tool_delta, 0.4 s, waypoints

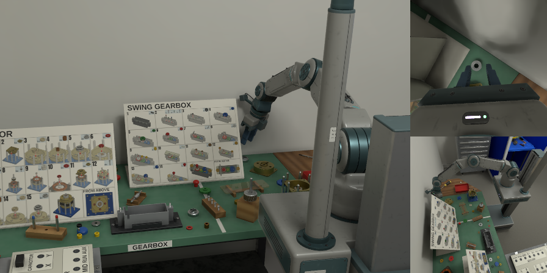R 181 756 1929, -26 94 22, 63 0 77, 35. Base. Camera 846, 1 36 93, 100 -2 0

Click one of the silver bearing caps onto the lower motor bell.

R495490539502500496500
